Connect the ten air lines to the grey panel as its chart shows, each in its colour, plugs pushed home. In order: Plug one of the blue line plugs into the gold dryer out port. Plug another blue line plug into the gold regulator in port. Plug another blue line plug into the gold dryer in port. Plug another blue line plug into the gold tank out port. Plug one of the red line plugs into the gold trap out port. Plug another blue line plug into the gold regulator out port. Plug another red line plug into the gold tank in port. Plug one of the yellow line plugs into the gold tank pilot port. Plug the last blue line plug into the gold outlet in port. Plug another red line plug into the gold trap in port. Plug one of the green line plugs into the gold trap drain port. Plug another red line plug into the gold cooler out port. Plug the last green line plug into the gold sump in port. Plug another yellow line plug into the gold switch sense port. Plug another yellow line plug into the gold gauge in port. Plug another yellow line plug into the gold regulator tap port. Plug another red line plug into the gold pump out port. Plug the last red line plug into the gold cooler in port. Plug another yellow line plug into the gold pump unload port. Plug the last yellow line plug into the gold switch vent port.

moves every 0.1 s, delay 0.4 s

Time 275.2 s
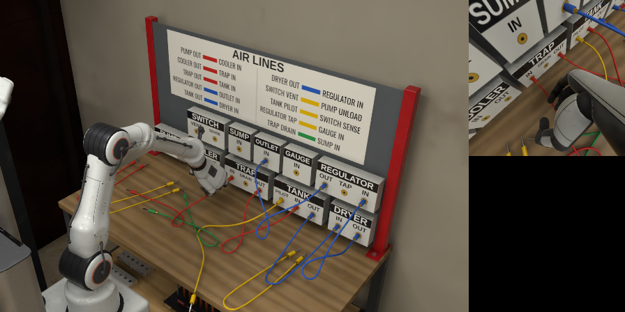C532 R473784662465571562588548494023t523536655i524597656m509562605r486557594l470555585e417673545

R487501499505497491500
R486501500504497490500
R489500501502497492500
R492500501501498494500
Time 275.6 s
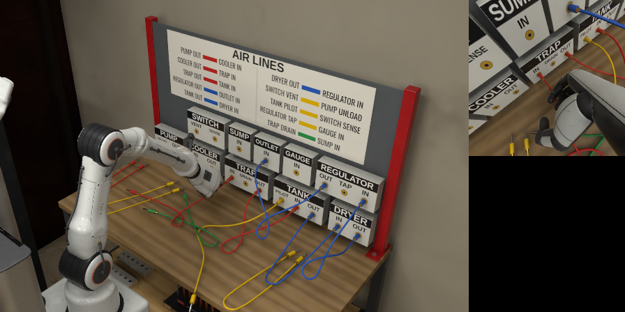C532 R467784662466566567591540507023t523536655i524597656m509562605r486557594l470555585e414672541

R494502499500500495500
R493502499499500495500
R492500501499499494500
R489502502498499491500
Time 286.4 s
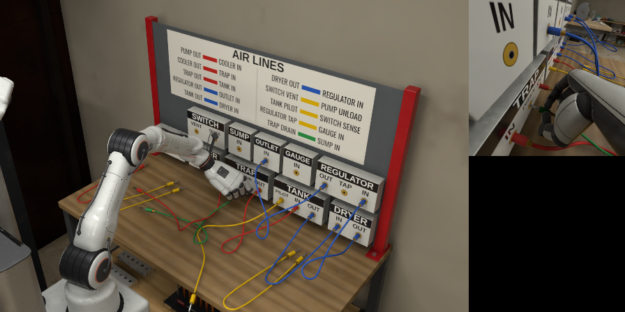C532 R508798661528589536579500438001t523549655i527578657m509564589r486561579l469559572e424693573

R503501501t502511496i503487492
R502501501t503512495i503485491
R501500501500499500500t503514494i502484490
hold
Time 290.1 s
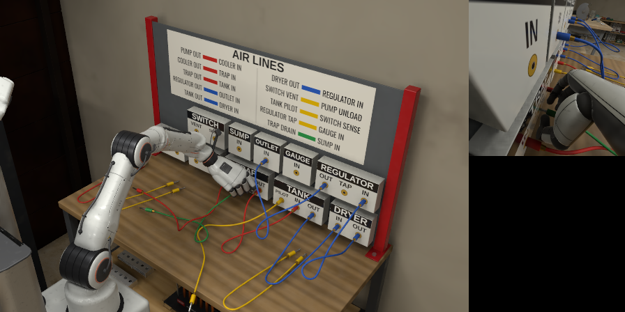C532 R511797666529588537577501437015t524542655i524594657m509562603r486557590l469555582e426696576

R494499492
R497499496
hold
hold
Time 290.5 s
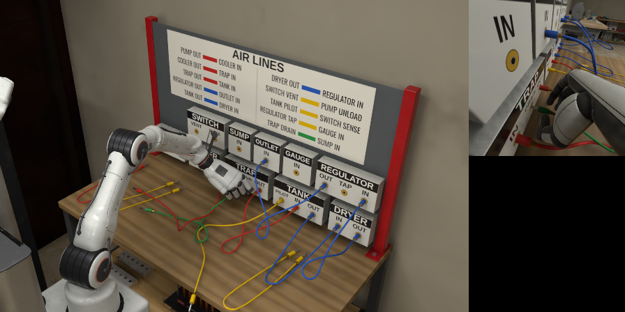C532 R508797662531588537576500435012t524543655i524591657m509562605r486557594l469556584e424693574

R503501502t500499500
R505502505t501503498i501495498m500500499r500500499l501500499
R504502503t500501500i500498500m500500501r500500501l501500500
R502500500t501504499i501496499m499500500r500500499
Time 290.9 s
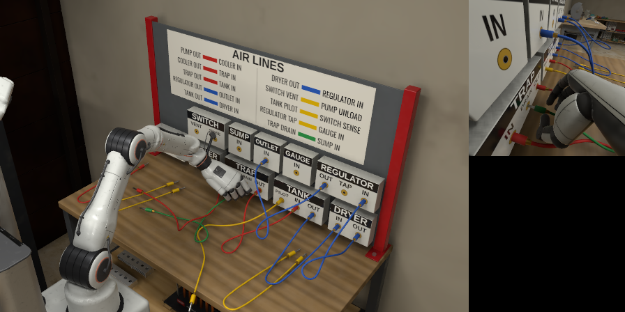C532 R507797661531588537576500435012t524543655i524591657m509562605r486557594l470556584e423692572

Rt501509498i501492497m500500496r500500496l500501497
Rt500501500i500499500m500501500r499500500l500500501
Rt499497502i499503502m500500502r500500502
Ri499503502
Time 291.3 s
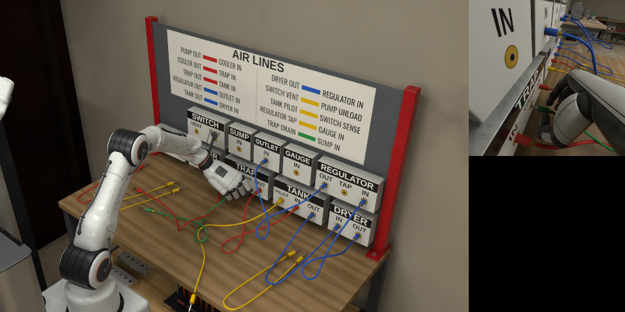C532 R508798662531588536576500435009t524544653i525588656m509562604r486557593l470556584e424693574

Rt500498501i500496501
hold
Ri500495500
Ri501494500
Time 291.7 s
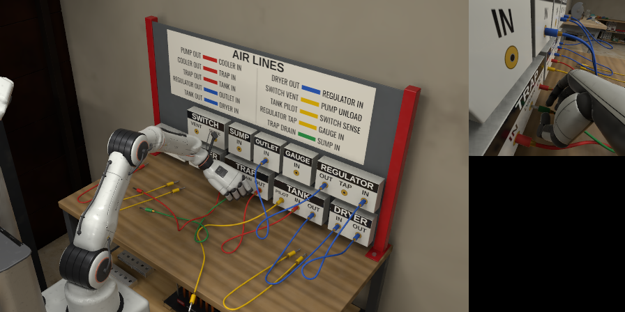C532 R508798662531588536576500435008t524545654i525588656m509562605r486557594l470556585e424694574

hold
Ri501494500
Ri500494500
Rt500504499i500497498m500501500r500500499l500500499
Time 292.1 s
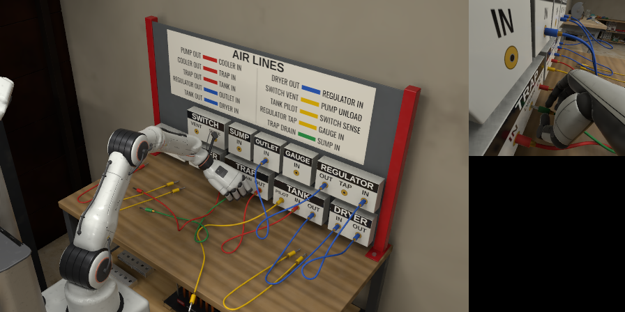C532 R508798662531588536576500435007t524544655i525583657m509561605r486557594l470555585e424693574

Rt501509497i501494496m500500496r500500496l500500497
Rt501514495i502491493m500499495l501500496
Ri502490494m500500495r500500496l501501496
Rt501513495i502488494m500500495r500500496l501501496
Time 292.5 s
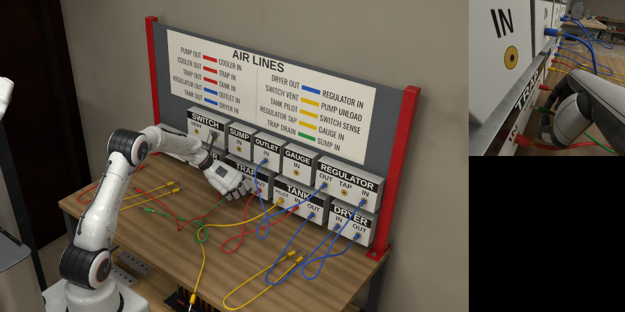C532 R508798662531588536576500435004t524544655i526577658m509561605r486557594l470555585e424693574

Rm500500495r500500496l501501496
Rt502513495m500500496r500501496l501501497
Rm500500496r500501496l500501497
R500498501m500500496r500501496l500501497
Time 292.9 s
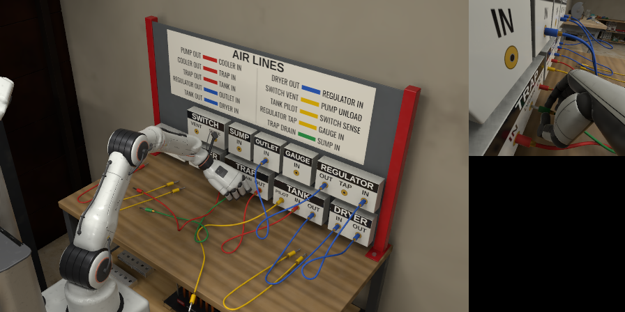C532 R508798662531588536576500435001t524547654i526577656m509561600r486557589l470556580e424694574

R500496503m500500496r499501496l500501497
R500496504
R501498503m500502498r499502498l500501498
R502500502
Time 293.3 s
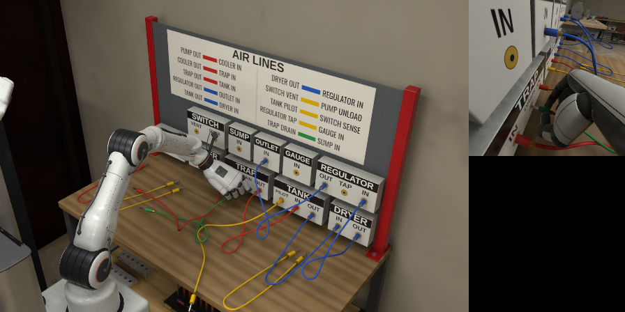C532 R508798662531588536576500435001t524547655i526577657m509562595r486558585l470557577e424694574

R502500501
R502500501m500501499r500502498
hold
hold
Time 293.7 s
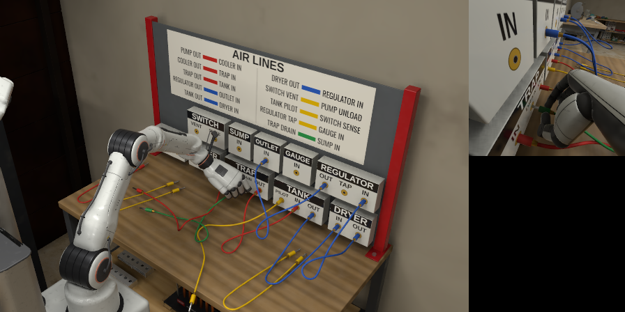C532 R508797663531588536575500434001t524547655i526577657m509562591r486559581l469559573e424694574

hold
hold
Rt503515493i503486492
R501500501t503520490i504482489
R502498503i504481489
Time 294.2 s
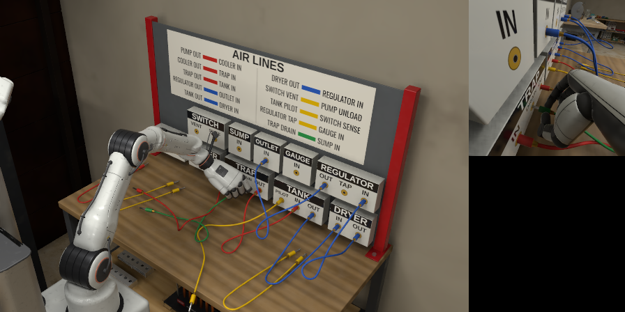C532 R509798663531588537575500434002t524547655i526577657m509564589r486561579l469559572e424694575

R503496505
R504497506
R504499506
R504498507t504520491
R505497508
R506498510
R506500509
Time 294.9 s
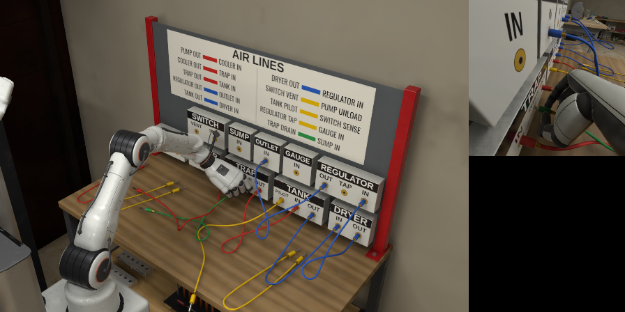C532 R510798664531588536575500434001t523548654i526577656m509564589r486561579l469559572e425695575

R504499507
hold
hold
R501499502t502510496i502490495
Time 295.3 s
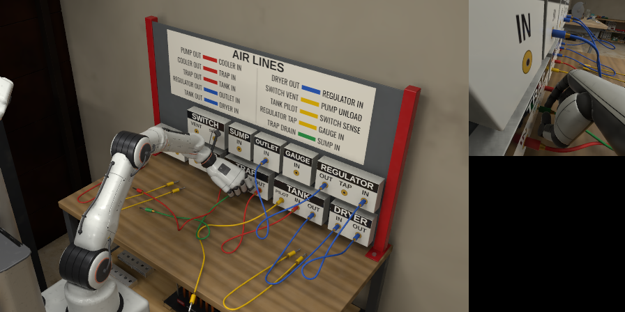C532 R511798666531588536575500434001t523548654i526577657m509564589r486561579l469559572e426697577

R500498500t500501500i500499500
R500499500t500499500i500501500
R500499500t500499500i500501500
Rt500498499i500501499
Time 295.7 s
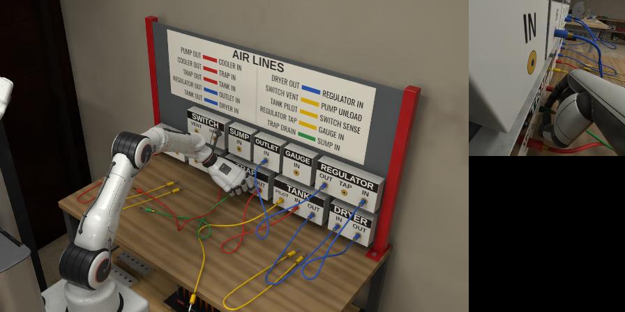C532 R512798667531588537575501434001t523548654i526577657m509564589r486561579l469559572e426698577

Rt500497499i500502499
Rt501493501i499510499m500499506r500498505l500498504
Rt501496501i498511500m500499508
Rt501498501i499506500m500499508r500497509l501498508
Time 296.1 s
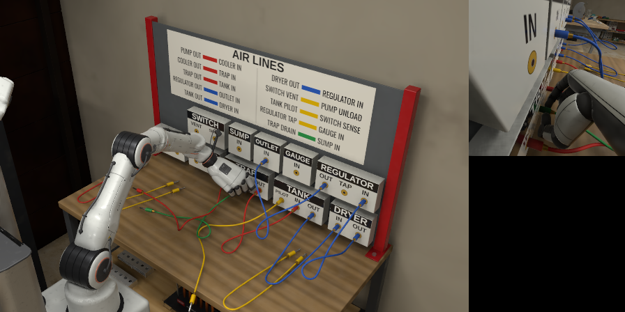C532 R512798667531588537576500435004t523546654i526580657m509564589r486561579l469559572e426697577

R500499499m499500508r500499506l501499506
R498497497t501495502i500502500m499499507r500500505
R492491492500499500500t500490502i499507500m500499505r500500503l500500502
R483483487499497501500t499488502m500500503r500500503l500500503
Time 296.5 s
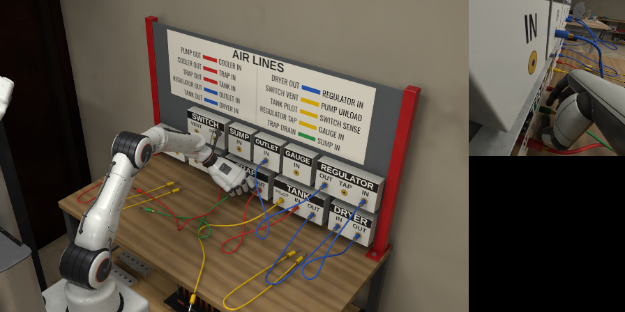C532 R512798667531588536576500435013t524542654i525590656m509563596r486559584l469557576e426697577

R471478484499491504500t499492499m500500502
R463477485499486507500t500501499r500499502
R461480488499483508500t500505499r500499502l501499501
R460485493499482508500
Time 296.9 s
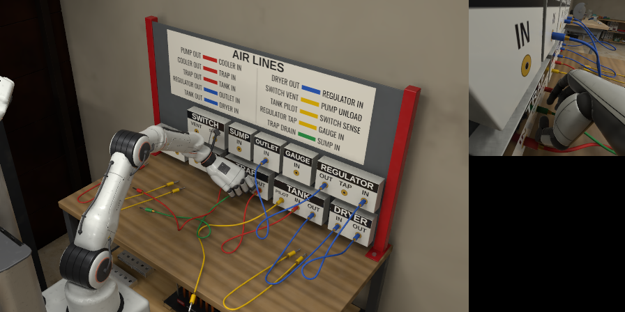C532 R509795665530588537577501436021t524536656i524595656m509562604r486558591l469556582e425695575

R460489496500482507500
R460492499501482506500
R459494501501481505500
R459495502501481505500
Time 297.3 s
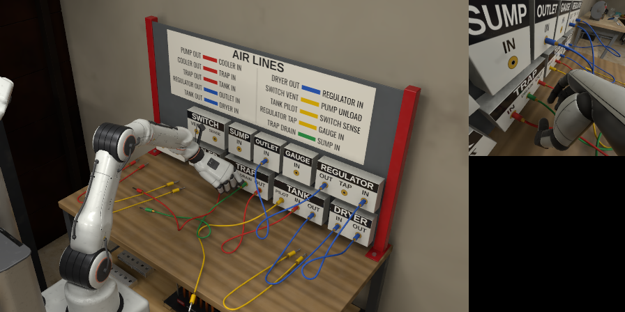C532 R495787660517590540587506450025t524533655i524597656m509562605r486557593l469556584e418682562

R459497503502481505500
R458498504503481504500
R458500505503481503500
R458501506503481503500
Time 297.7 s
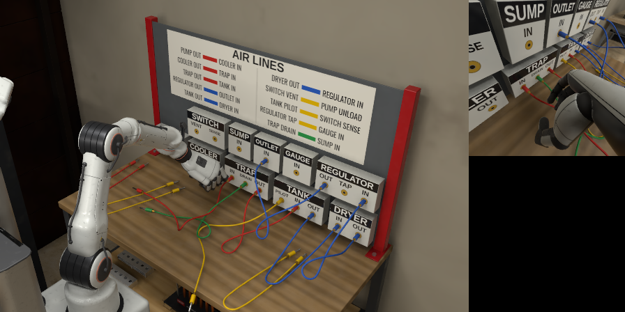C532 R474784660496590543597514479022t524536655i524597656m509562605r486557594l470555585e411675551

R457503507503481502500
R457503508504481501500
R457505509505481501500
R457507509505481501500
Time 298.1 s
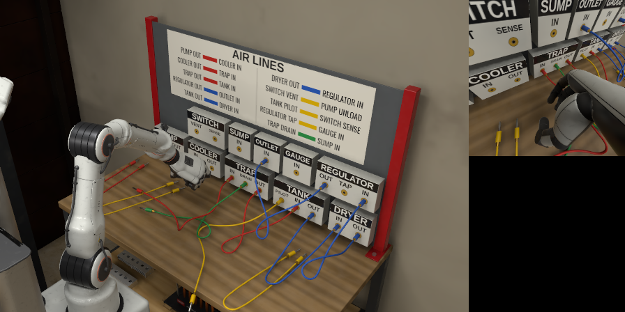C532 R457783662482588543598518504022t524536655i524597656m509562605r486557594l470555585e407671543

R457509510505481500500
R457511511506481499500
R457514511506482498500
R457517511506482497500
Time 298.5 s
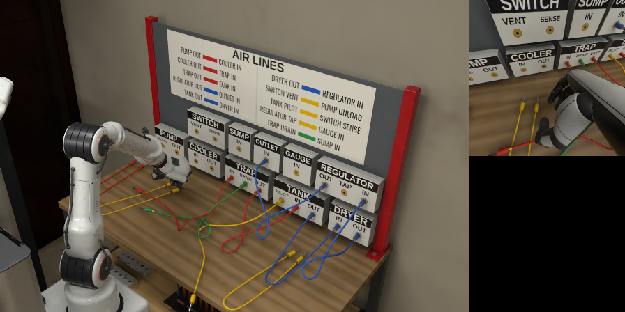C532 R435786666468586540592518535022t524536655i524597656m509562605r486557594l470555585e405670541

R458521512507483496500
R462524511507484496500
R473524508505489496500
R485520504503493497500
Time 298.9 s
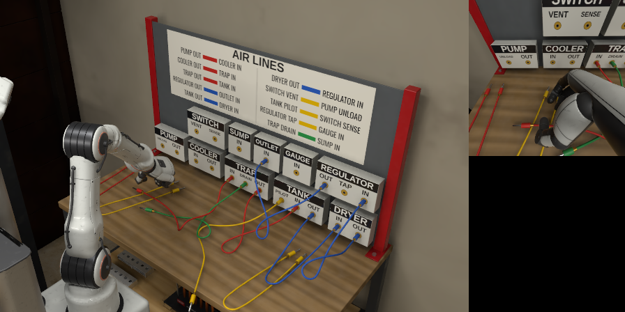C532 R417791671460584537579512560022t524536655i524597656m509562605r486557594l470555585e404671543

R494511501
hold
hold
hold
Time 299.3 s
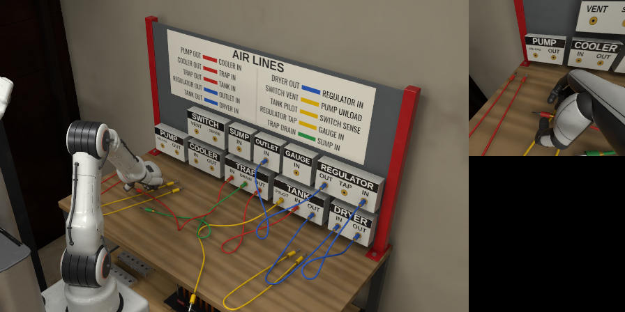C532 R403800675458584534565502576022t524536655i524597656m509562605r486557594l470555585e403674552

R505503502500499500500t500503500i500496500
R509507505500497500500t501505500i501495500
R509511505501496500500i501495500
R506512503501496500500i500496500
R504512501t500502500i500498500
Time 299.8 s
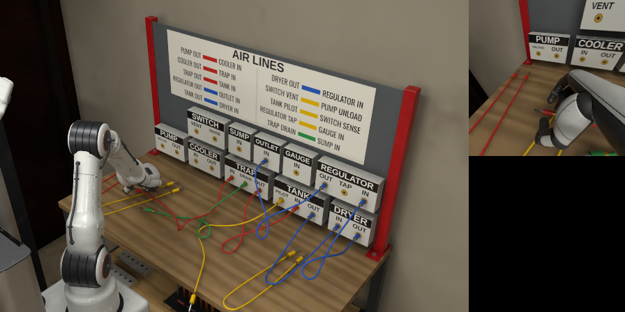C532 R402802675458584534564501577022t524536655i524597656m509562605r486557594l470555585e403675554

R503511500500499501500t500502500
R502511499t500500499i501497499
R501510499t500504497i501493497m500500497r500500497l500501497
R500506499t500501499i500498499m500501500r500500499l501500500
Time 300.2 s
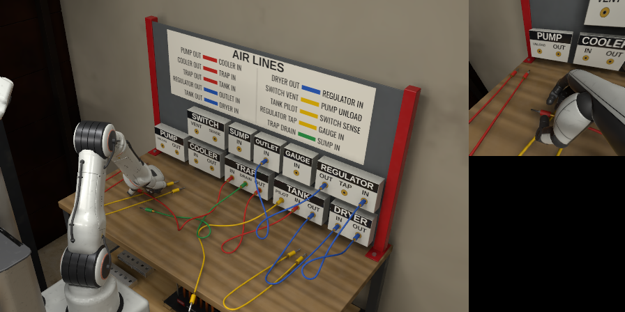C532 R405807678456584532560501580015t524540655i525592657m509562605r486557594l470555585e405678560

Rt499501501i499502501m500500501r500500501l500500501
Rt498501502r500500502
Rl500500501
Rt498501502
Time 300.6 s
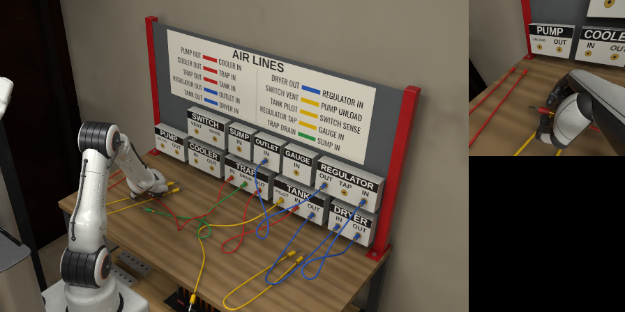C532 R405811678455584532559501581012t525542653i525588656m509562604r486557593l470555584e407681563

Rt498500502i500497500
Rt499500501i501495500
Ri501495500
Ri501495500
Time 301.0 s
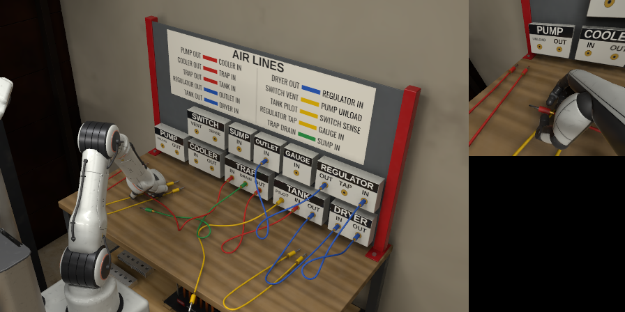C532 R405812678455584531559501581012t526542654i525590657m509562605r486557594l470555585e407681563

Ri500495500
Ri500495500
Ri500495500
Ri501494500
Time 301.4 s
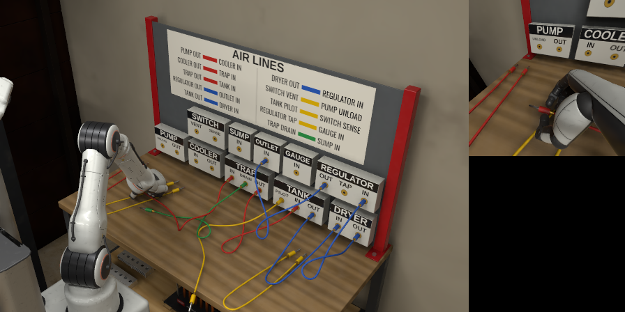C532 R405812678455584531559502581010t526542654i525586657m509561605r486557594l470555585e407681563

Ri501494499
Ri500497499
Rt499506500i501496498m500500499r500500499l500500499
Rt499511498i501492496m500500496r500500496l500500496
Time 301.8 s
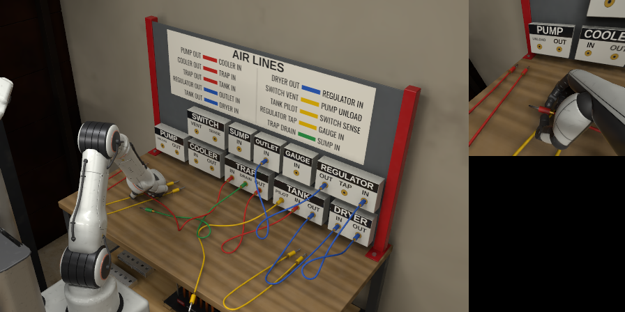C532 R405812678455584531559502581008t526542654i526581657m509561605r486557594l470555585e407681563

Rt500516495i502488493m500500495l501500496
Rt500517494i502487492m500500495r500500496l501501496
Rt500517495m500500495r500500496l501501496
Rm500500496r500500496
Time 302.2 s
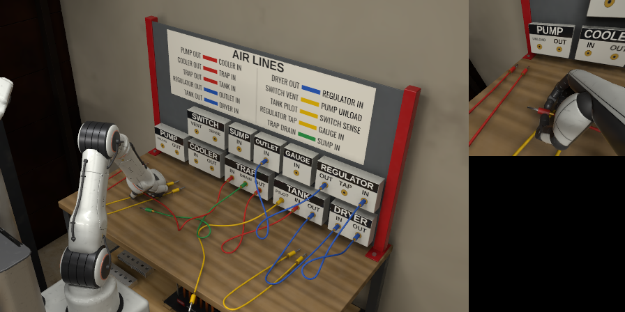C532 R405812678455584531559502581005t526543654i526577657m509561605r486557594l470555585e407681563

Rm500500496r500501496l501501497
Rt500517494i503487493m500500496r500501496l500501497
Rm500500496r499501496l500501497
Rm500500496r499501496l500501497
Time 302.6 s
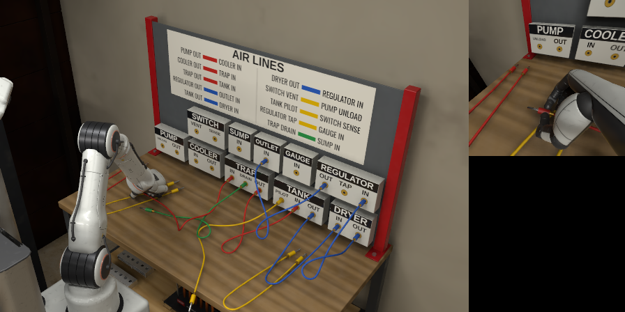C532 R405812678455584531559502581002t526545653i527574655m509561599r486557589l470556580e407681563

hold
R501502500501500499500m500502498r500502498l500501498
R501496500502500499500
R503486500502501500500
